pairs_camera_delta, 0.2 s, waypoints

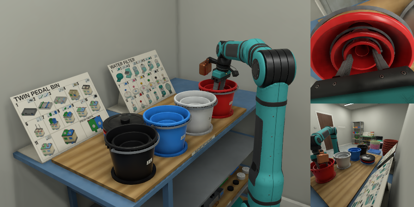R 324 -63 1706, -9 88 47, -65 31 -69, 55. Camera 722, -4 -93 -37

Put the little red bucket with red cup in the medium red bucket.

position x=+1 y=+10 z=+5 grip=+4
